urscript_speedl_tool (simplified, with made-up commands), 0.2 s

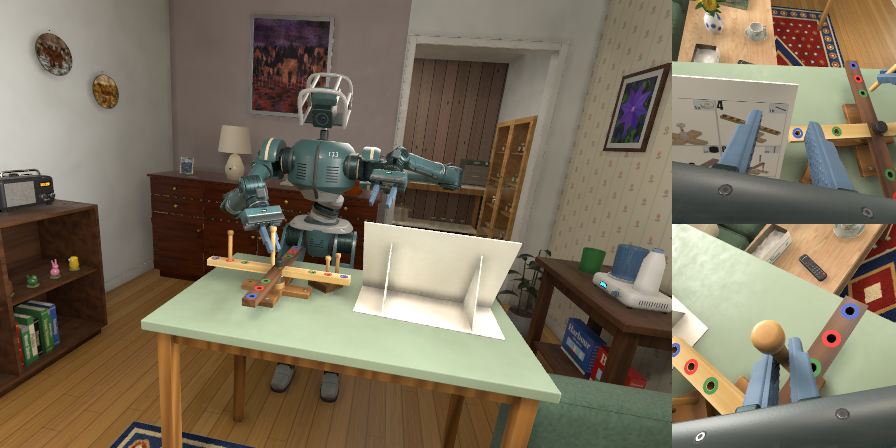R -149 304 895, 45 72 -53, -80 5 -60, 11. L 150 172 1014, -30 64 -71, -92 0 40, 42. Base. Camera 1264, 2 24 97, 100 -9 0

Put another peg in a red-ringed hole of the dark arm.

right: speedl(in_tool([0.016, 0.152, 0.118, -0.23, 0.02, 0.27]), a=5)
right: rq_move(255)
left: speedl(in_tool([0.000, 0.000, 0.000, 0.00, 0.00, 0.00]), a=5)
left: rq_move(159)
set_base([0.000, 0.000, 0.00])
